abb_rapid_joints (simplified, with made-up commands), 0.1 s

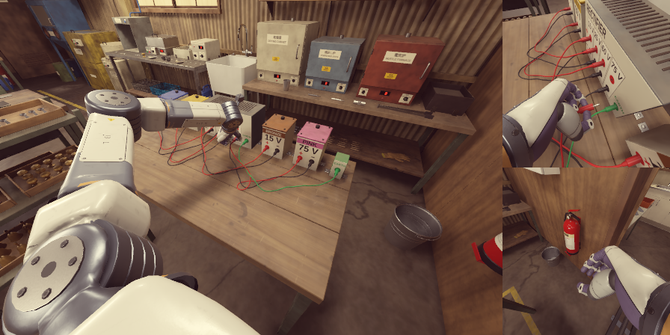R joints 113 66 -89 126 -115 95 -58, 525 -289 302, 42 28 -86, 55 -84 0, 22, tips 15 29 124, 21 65 126, 4 65 125, -12 66 122, -28 68 109. L joints 105 65 -122 82 -117 64 -40, 628 550 84, 53 -14 -84, 16 -95 26, 1, tips 17 -34 107, 18 -56 108, 7 -45 63, -10 -43 56, -22 -42 51. Torso joints 667. Base. Head 39 41. Camera 116 53 547, 59 47 -66, 62 -78 0
T_ROB_R: MoveAbsJ [112.8,66.5,-88.6,126.0,-115.5,94.6,-58.2], v10, fine, tool0;
T_ROB_R: g_MoveTo 21.6;
T_ROB_R: Set_thumb [15.1,28.7,124.4];
T_ROB_R: Set_index [21.0,65.2,125.7];
T_ROB_R: Set_middle [4.1,65.3,125.0];
T_ROB_R: Set_ring [-12.4,66.2,121.8];
T_ROB_R: Set_little [-27.5,67.8,109.2];
T_ROB_L: MoveAbsJ [105.0,64.8,-122.1,81.6,-116.6,63.8,-39.8], v10, fine, tool0;
T_ROB_L: g_MoveTo 1.5;
T_ROB_L: Set_thumb [17.0,-33.9,106.5];
T_ROB_L: Set_index [18.5,-55.7,108.2];
T_ROB_L: Set_middle [6.8,-45.0,62.5];
T_ROB_L: Set_ring [-10.1,-42.7,55.5];
T_ROB_L: Set_little [-22.0,-42.1,50.7];
Set_torso [667.3];
Set_base [0.0,0.0,0.0];
Set_head [38.6,41.2];

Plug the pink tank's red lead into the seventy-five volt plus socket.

T_ROB_R: g_MoveTo 21.4;
T_ROB_R: Set_thumb [15.0,28.4,124.4];
T_ROB_R: Set_index [21.0,65.1,126.0];
T_ROB_R: Set_middle [4.1,64.8,125.5];
T_ROB_R: Set_ring [-12.5,66.4,121.8];
T_ROB_R: Set_little [-27.4,67.7,109.2];
T_ROB_L: MoveAbsJ [103.4,64.8,-120.5,73.4,-112.0,60.4,-47.1], v400, fine, tool0;
T_ROB_L: g_MoveTo 0.0;
T_ROB_L: Set_thumb [19.5,-46.0,100.5];
T_ROB_L: Set_index [21.3,-44.2,101.4];
T_ROB_L: Set_middle [6.8,-44.8,62.6];
T_ROB_L: Set_ring [-10.2,-43.0,55.3];
T_ROB_L: Set_little [-21.3,-41.2,51.2];
